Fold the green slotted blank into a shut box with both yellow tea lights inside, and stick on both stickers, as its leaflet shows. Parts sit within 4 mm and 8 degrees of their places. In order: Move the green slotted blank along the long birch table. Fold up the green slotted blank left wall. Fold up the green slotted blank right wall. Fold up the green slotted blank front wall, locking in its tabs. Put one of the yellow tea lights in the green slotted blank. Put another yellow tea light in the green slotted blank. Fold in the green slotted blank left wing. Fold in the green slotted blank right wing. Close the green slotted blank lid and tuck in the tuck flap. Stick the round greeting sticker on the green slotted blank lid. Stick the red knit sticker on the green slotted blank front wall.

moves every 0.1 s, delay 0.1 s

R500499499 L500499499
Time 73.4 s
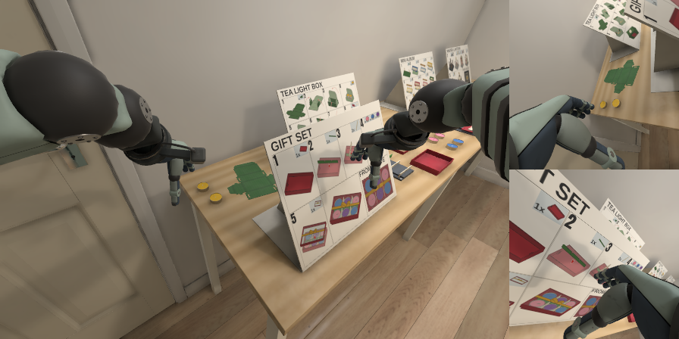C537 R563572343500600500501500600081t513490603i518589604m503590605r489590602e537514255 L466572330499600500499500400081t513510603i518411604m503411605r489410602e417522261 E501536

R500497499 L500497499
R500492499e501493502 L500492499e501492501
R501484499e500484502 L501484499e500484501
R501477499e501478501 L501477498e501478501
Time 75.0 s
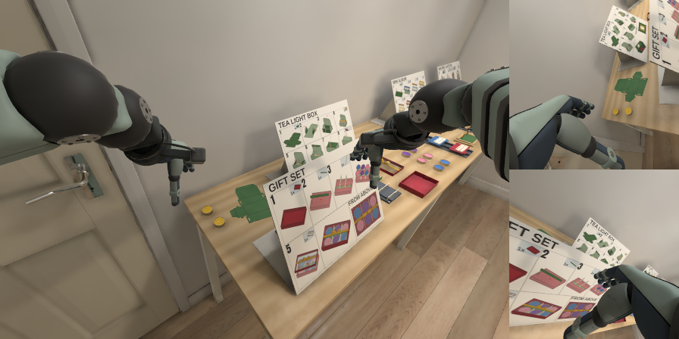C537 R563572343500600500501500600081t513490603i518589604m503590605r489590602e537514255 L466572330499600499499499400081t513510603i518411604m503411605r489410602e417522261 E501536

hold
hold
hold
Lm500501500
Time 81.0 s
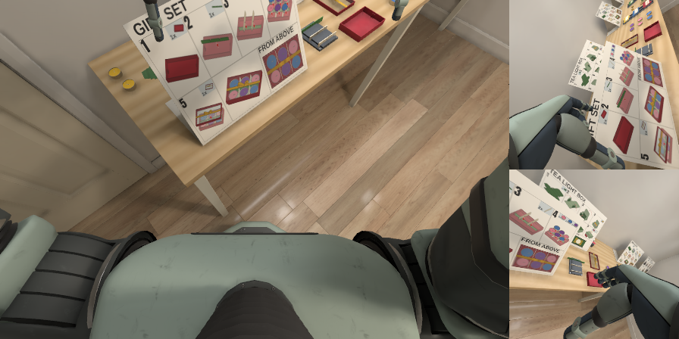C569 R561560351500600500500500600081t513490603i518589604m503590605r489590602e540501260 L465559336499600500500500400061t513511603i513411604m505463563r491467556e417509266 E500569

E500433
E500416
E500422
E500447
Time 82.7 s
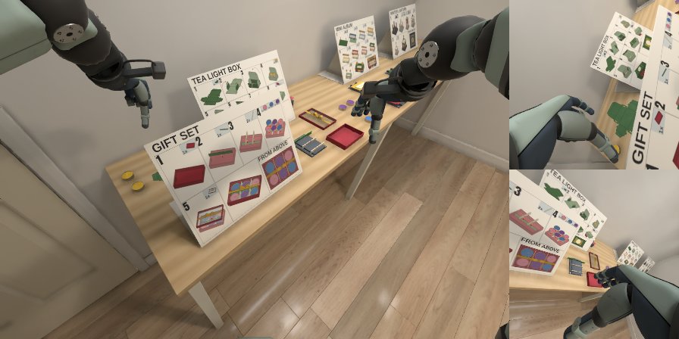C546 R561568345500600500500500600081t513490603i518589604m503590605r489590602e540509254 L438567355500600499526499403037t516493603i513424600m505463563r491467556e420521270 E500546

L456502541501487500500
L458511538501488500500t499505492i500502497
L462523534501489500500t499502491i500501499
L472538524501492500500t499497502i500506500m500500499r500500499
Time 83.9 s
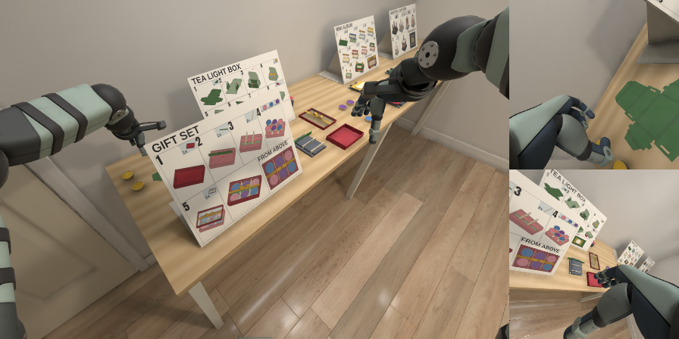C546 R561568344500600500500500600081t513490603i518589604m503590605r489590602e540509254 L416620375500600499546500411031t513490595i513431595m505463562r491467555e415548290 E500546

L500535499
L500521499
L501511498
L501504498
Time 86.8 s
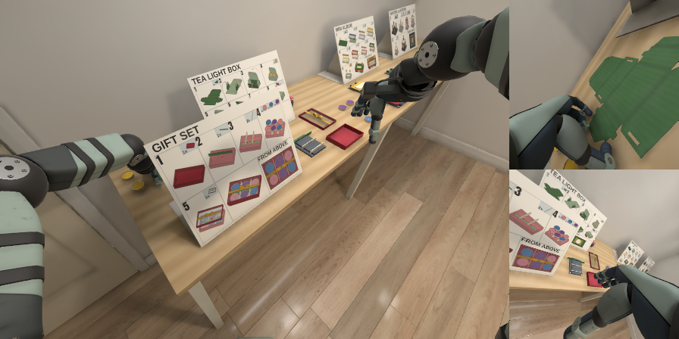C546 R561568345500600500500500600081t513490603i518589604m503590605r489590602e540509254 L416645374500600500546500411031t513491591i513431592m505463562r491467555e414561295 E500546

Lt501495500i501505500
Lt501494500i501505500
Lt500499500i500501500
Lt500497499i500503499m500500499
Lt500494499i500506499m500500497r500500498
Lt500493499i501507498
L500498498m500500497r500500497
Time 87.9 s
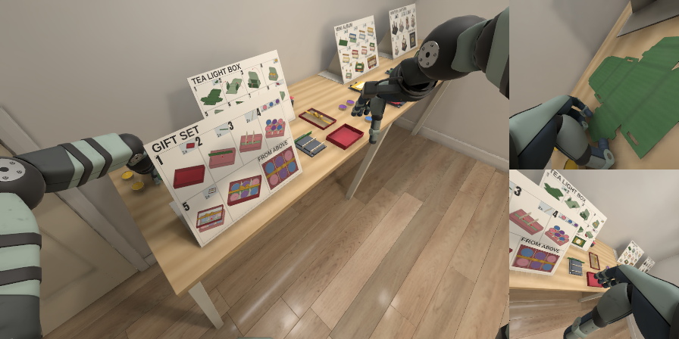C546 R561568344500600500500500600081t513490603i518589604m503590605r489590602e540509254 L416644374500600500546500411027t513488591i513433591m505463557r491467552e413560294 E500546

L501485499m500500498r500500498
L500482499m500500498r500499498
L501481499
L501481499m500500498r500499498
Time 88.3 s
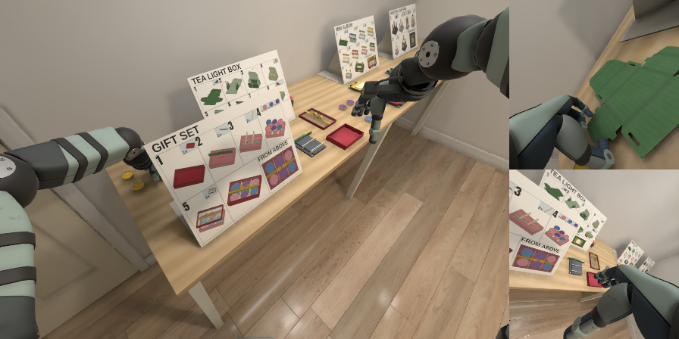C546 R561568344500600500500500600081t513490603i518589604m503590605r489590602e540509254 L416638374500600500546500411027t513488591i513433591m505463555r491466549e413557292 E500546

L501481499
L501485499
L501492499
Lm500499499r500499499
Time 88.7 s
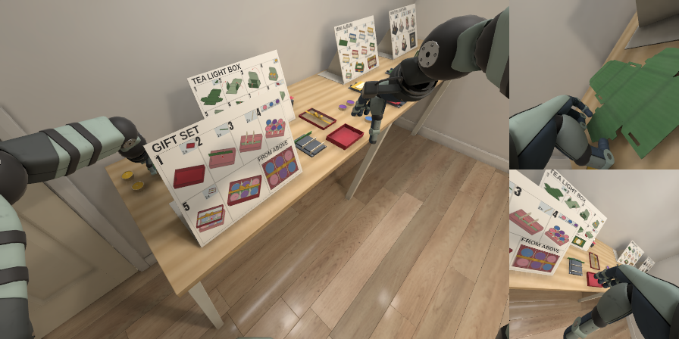C546 R561568344500600500500500600081t513490603i518589604m503590605r489590602e540509254 L417632374500600500546500411027t513488591i513433591m505463553r491465548e413554291 E500546

hold
hold
hold
hold
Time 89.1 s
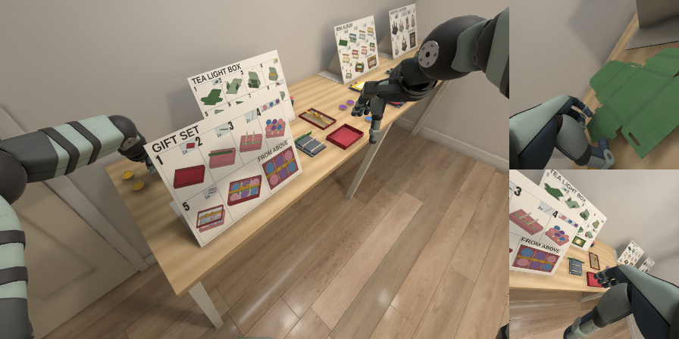C546 R561568344500600500500500600081t513490603i518589604m503590605r489590602e540509254 L416632374500600500546500411028t513488591i513433591m505462552r491465547e413554291 E500546

Ri499500500m500494500r500499500
Ri497500500m500472495r500483501
Ri496500500m501453477r501456489
Ri496500500m502455463r502446464
Rm502474466r502462455
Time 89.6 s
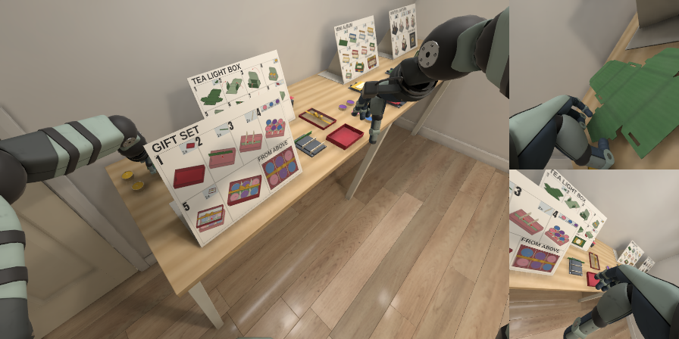C546 R561568344500600500500500600069t513490603i515589604m503553594r490560599e540509254 L416632374500600500546500411028t513488591i513433591m505462552r491465547e413554291 E500546

Rm501491479r501485464
hold
Rm500499495r500500494
R500500499500499500500t500501501i500498501 L501497498
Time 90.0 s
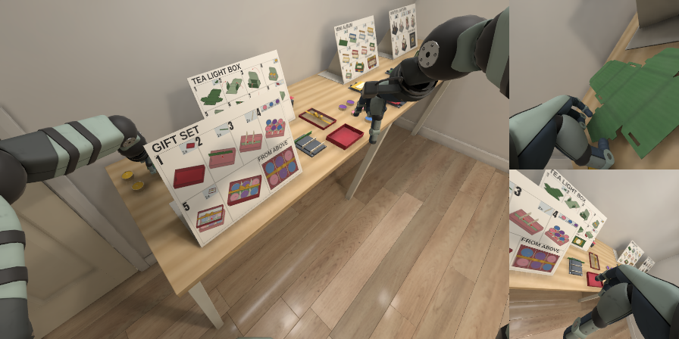C546 R561568344500600500500500600060t513489603i513588604m505537566r491534557e540509254 L416632374500600500546500411028t513488591i513433591m505462552r491465547e413554291 E500546

R498504498500494500500t500505501i500495501 L501491498
R496507497500489501500t500508501i500491498 L500484499
R496509497499487501500t500510497i500490493 L501475499
R496510497499486501500t500510494i500490489 L501467499
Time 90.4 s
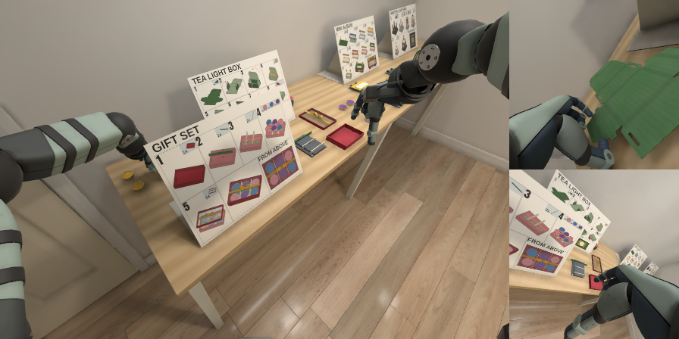C546 R560570344500600500490500599051t513494604i513580605m505536563r491534555e543509255 L416628374500600500546500411028t513488591i513433591m505462552r491465547e414551290 E500546

R495510497499486501500i500491488 L501460499
R495510497499486501500i500497494 L501456498
R495509497500486501500i500496496 L501453498
R495509497500486501500t498495492 L500451498
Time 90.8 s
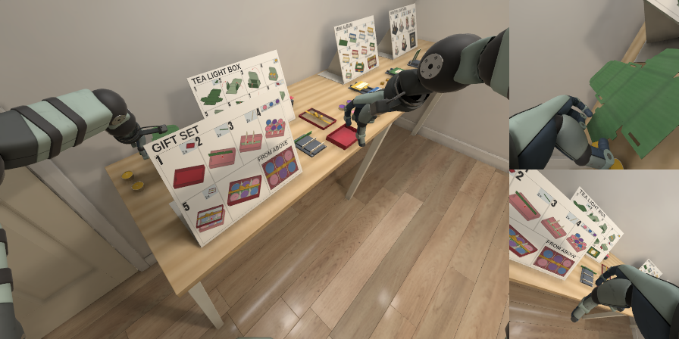C546 R558574343499600498470502595033t513508607i513570593m505536563r491534555e548509258 L417611374500600500546500411028t513488591i513433591m505462552r491465547e416542287 E500546

R494509497499486501500t499499488 L501451499
R494509497499486500500t499502492 L501452499
R495510497499486500500t500504494 L501452499
R495509497500486501500t500504496 L501452498
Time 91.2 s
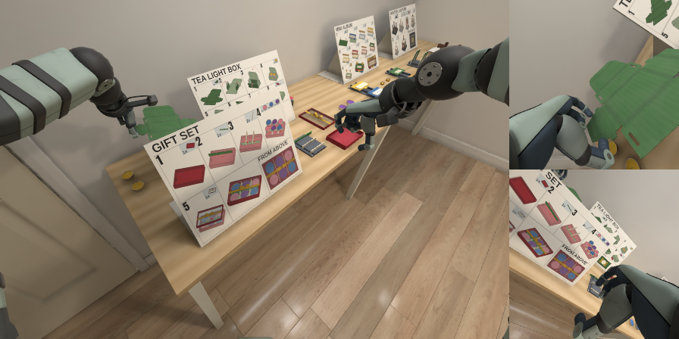C546 R555578343499600497451503587033t513507594i513568591m505536563r491534555e552510262 L416591374500600500546500411028t513488591i513433591m505462552r491465547e421535285 E500546

R495509497500486501500t500503499 L504452496500501500500
R495509497499486501500t500503500i500497500m500500499r500500499 L509454495500502500500
R495509497499486501500t500500499i500499500r501500500 L518459492500504500500e522491500
R494510497499486501500t500500499i500499500 L528466488500506500500
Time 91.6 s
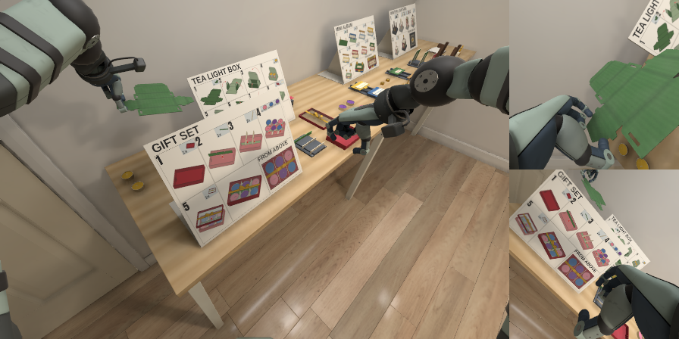C546 R553582342499600495434503575028t513510592i513566591m505536562r491534555e557512266 L419571374500600500545500411028t513488591i513433591m505462552r491465547e430529284 E500546

R494510497500486501500t500503499i500497499m500500499r500500499 L536477484500507500500
R494509497500486501500t500501500i500501500m500500501r499500500 L541488482500508500500
R494508497499486500500m500500501 L543495482500509500500
R494509497499486500500r500500501 L544498482500509500500
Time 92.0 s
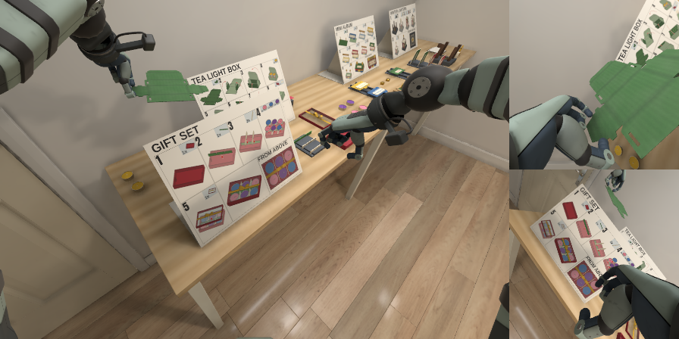C546 R550587341499600495420502560026t513512591i513565591m505536562r491534555e560515271 L434563368500600500535500406028t513488591i513433591m505462552r491465547e431523279 E500546

R494510497499486501500 L545500482500509500500
R494510497499487501500 L545500481500509500500
R494509498500487501500 L545500481500509500500e509492492
R494509497500486501500 L544499481500510500500
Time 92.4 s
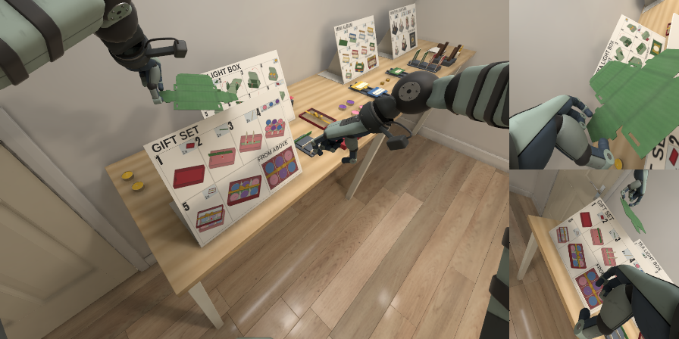C546 R548591340500600493410503543028t513511591i513567591m505536563r492534555e562519276 L453563361499600500522501402028t513488591i513433591m505462552r491465547e433519274 E500546

R494509497499486501500 L544499482500510499500
R494509497499486501500 L544499482499509499500
R494509497499486500500 L539500484499508500500
R494509497500486500500 L534500486500507500500
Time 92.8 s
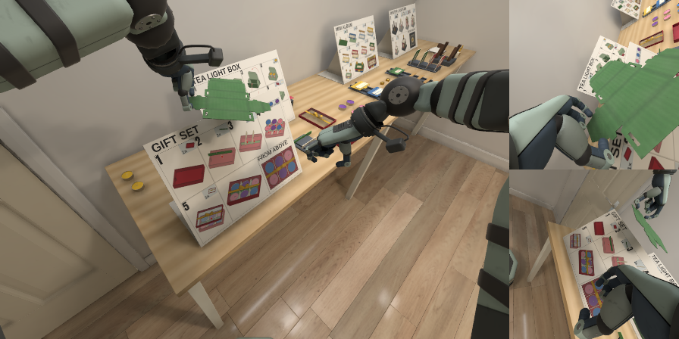C546 R545595340500600492403502523028t513511591i513567591m505536563r492534555e565524281 L471563354500600500509500400028t513488591i513433591m505462552r491465547e438517272 E500546

R493509497500486501500 L528499488500506500500
R493508497499487501500e509513511 L523499489500505499500
R496505497499492500500e508509507 L513500493
R498502498500497500500 L504500497500501500500
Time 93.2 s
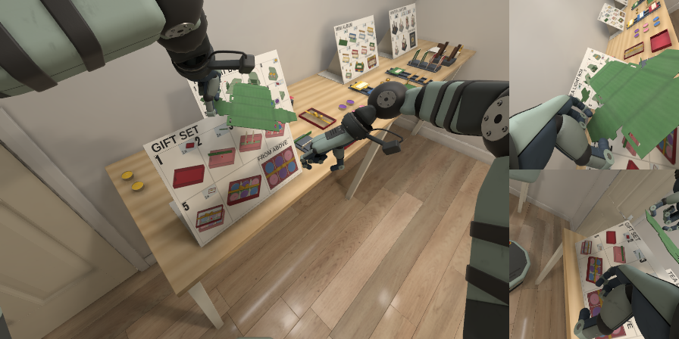C546 R543599339501600491400502504028t513511591i513567591m505536563r492534555e567529285 L483563349500600500500500400028t513488591i513433591m505462552r491465547e440516272 E500546

hold
hold
hold
R500499499
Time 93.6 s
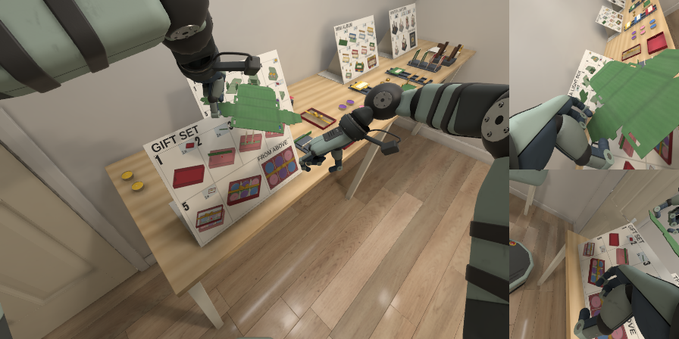C546 R543599339501600491400502503028t513511591i513567591m505536563r492534555e567529285 L483563349500600500500500400028t513488591i513433591m505462552r491465547e441516272 E500546

L499500499
L498500499
hold
hold
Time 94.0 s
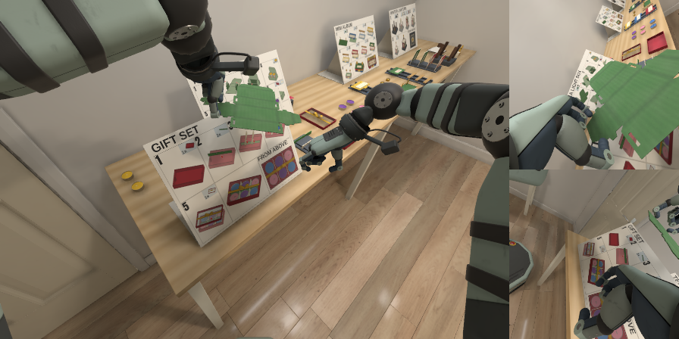C546 R543599339501600491400502503028t513511591i513567591m505536563r492534555e567529285 L483563349500600500500500400028t513488591i513433591m505462552r491465547e441516272 E500546

hold
B501499500
B502496501
B504493503
L501500499 B507488505
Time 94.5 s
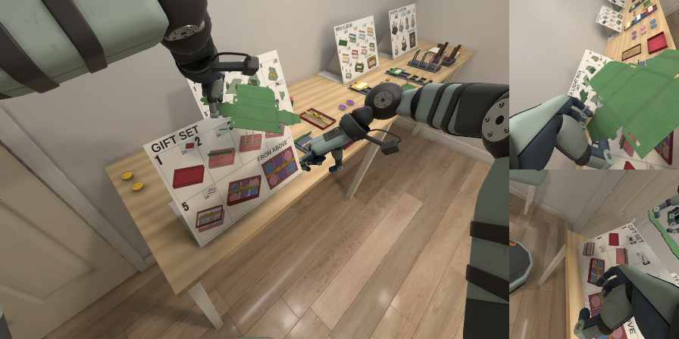C546 R543599339501600491400502503028t513511591i513567591m505536563r492534555e568529286 L483563349500600500500500400028t513488591i513433591m505462552r491465547e441516272 E500546

B510484506
B512480507
B514476509
B517472510
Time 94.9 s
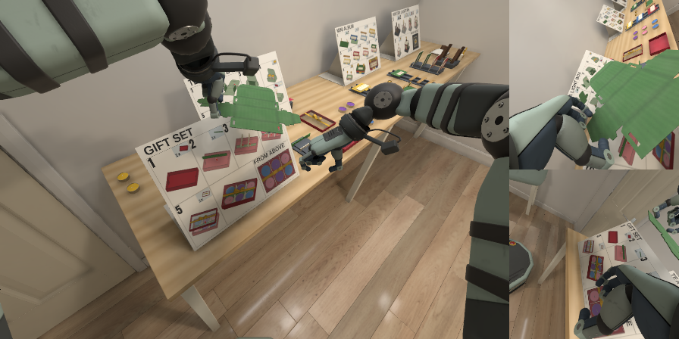C546 R543599339501600491400502503028t513511591i513567591m505536563r492534555e569529286 L483563349500600500500500400028t513488591i513433591m505462552r491465547e442516272 E500546

B519469512
B521465513
B523462514
B526459515
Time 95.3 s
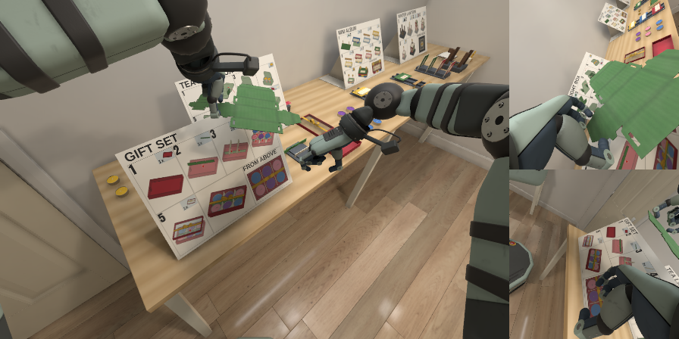C546 R543599339501600491400502503028t513511591i513567591m505536563r492534555e569529287 L483563349500600500500500400028t513488591i513433591m505462552r491465547e443516273 E500546

B528456517
B530452518
B531449519
B533447520
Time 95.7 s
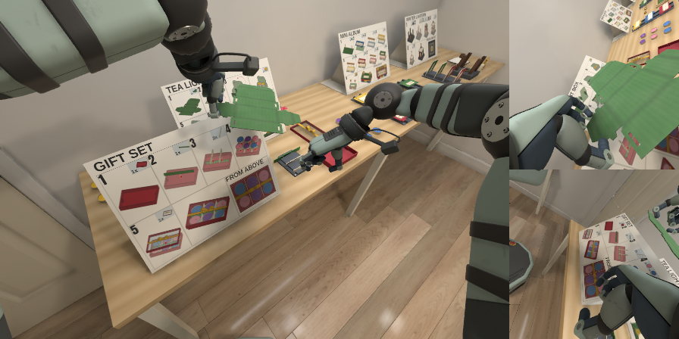C546 R543599339501600491400502503028t513511591i513567591m505536563r492534555e570529288 L483563349500600500500500400028t513488591i513433591m505462552r491465547e443516273 E500546

B534445521
B535443521
B537441522
B539439523
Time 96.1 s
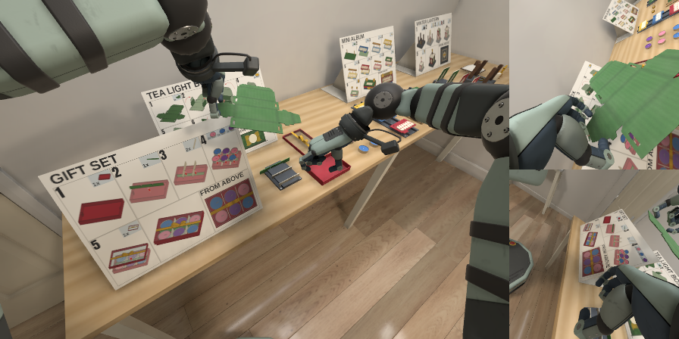C546 R543599339501600491400502503028t513511591i513567591m505536563r492534555e570529288 L483563349500600500500500400028t513488591i513433591m505462552r491465547e444516273 E500546

B539438524
B540436524
B540435525
B541434525
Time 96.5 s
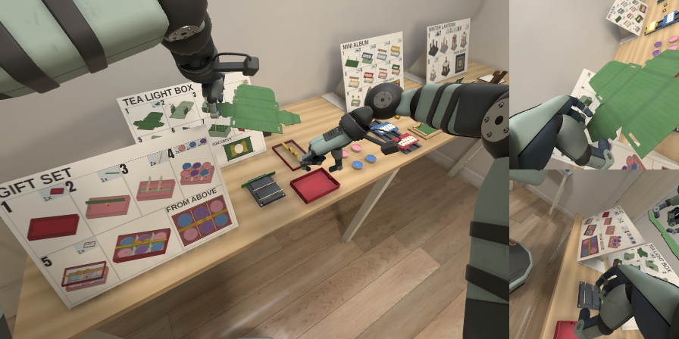C546 R543599339501600491400502503028t513511591i513567591m505536563r492534555e570529288 L483563349500600500500500400028t513488591i513433591m505462552r491465547e444516273 E500546

B541434525
B542434525
B541434525
B541434525
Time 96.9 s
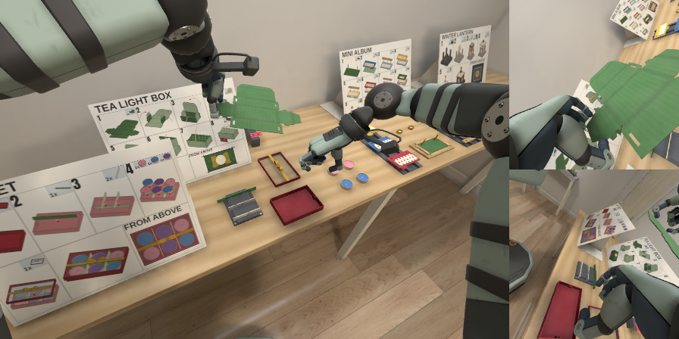C546 R543599339501600491400502503028t513511591i513567591m505536563r492534555e570529288 L483563349500600500500500400028t513488591i513433591m505462552r491465547e443516273 E500546

B541434525
B541435524
B540436524
B539438523
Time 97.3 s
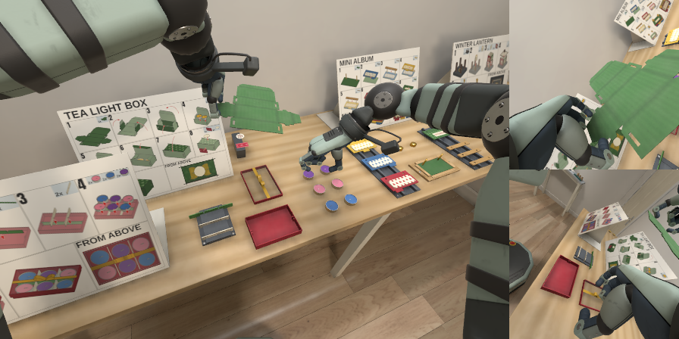C546 R543599339501600491400502503028t513511591i513567591m505536563r492534555e570529288 L483563349500600500500500400028t513488591i513433591m505462552r491465547e443516273 E500546

B538439523
B537440523
B536442522
B535444521
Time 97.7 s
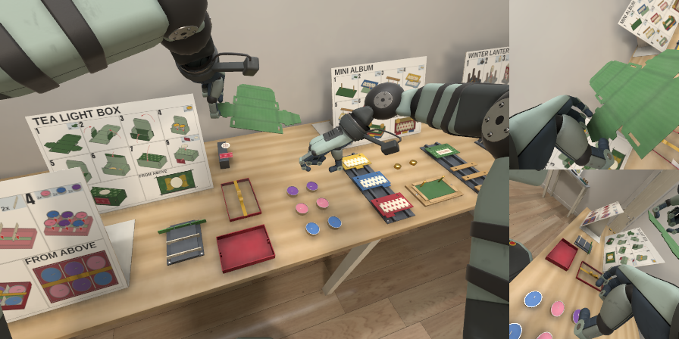C546 R543599339501600491400502503028t513511591i513567591m505536563r492534555e570529288 L483563349500600500500500400028t513488591i513433591m505462552r491465547e443516273 E500546

B533447520
B531450519
B529452518
B528455517
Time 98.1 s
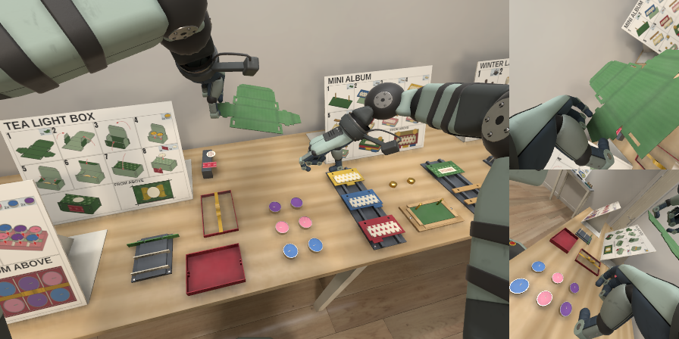C546 R543599339501600491400501503028t513511591i513567591m505536563r492534555e569528287 L482563349500600500500500400028t513488591i513433591m505462552r491465547e442516272 E500546

B526458516
B524462514
B521465513
B519469512
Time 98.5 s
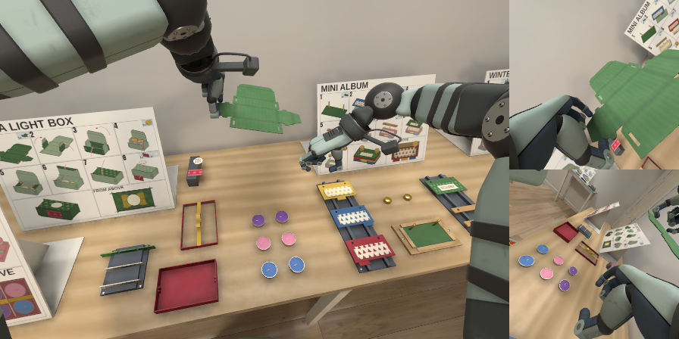C546 R543599339501600491400501503028t513511591i513567591m505536563r492534555e568528286 L482563349500600500500500400028t513488591i513433591m505462552r491465547e442516272 E500546

B517472511
B515476509
B512480507
B509484506
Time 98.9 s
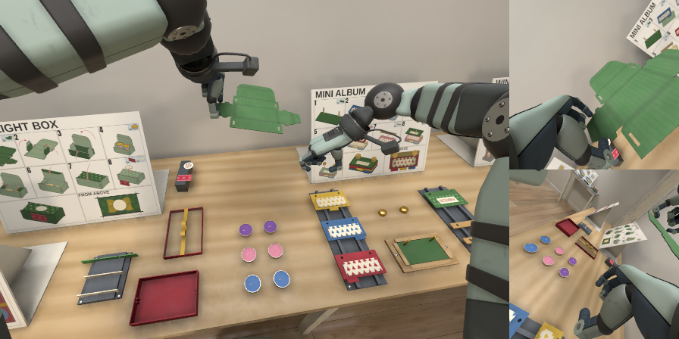C546 R543599339501600491400501503028t513511591i513567591m505536563r492534555e567528286 L482563349500600500500500400028t513488591i513433591m505462552r491465547e441516272 E500546

B507488504
B505492503
B503496501
hold
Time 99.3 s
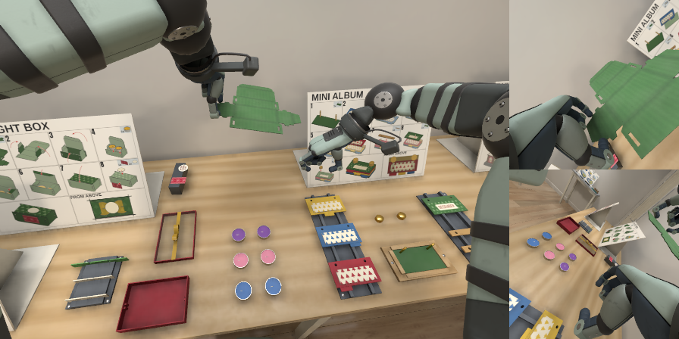C546 R543599339501600491400501503028t513511591i513567591m505536563r492534555e567528285 L482563349500600500500500400028t513488591i513433591m505462552r491465547e440516271 E500546

Lt499492498i501507499r500499500
hold
hold
hold
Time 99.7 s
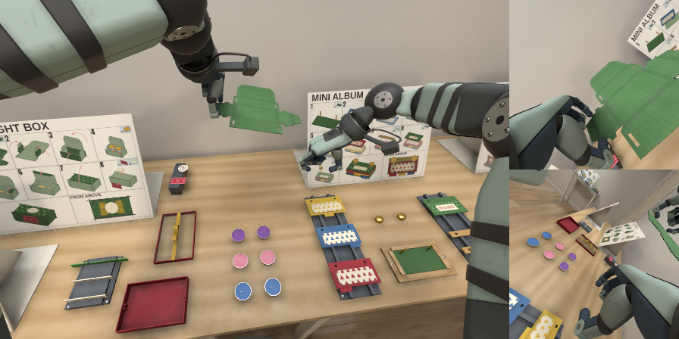C546 R543599339501600491400502503028t513511591i513567591m505536563r492534555e567529285 L483563349500600500500500400027t512487591i513433592m505462552r491464547e441516272 E500546

R500501499 L500501499
R499506499e501509502 L499506499e501508502
R499514498e501518502 L499514499e501516501
R499521498e501524502 L499521499e501522501
